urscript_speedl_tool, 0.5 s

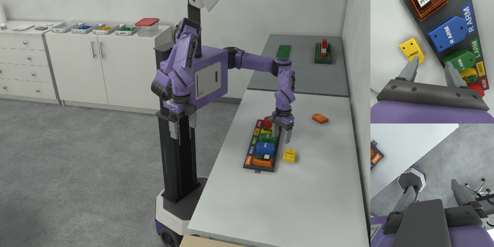R -41 709 1240, 0 100 0, -67 0 -74, 94. L 401 917 1493, 0 100 1, -53 -1 85, 66. Base. Camera 1778, -2 48 88, 100 5 0

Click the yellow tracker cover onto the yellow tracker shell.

speedl(in_tool([0.000, 0.000, 0.000, 0.00, 0.00, 0.00]), a=5) # right
rq_move(0) # right
speedl(in_tool([0.011, -0.084, 0.061, 0.00, -0.01, -0.89]), a=5) # left
rq_move(76) # left
set_base([0.000, 0.000, 0.000])
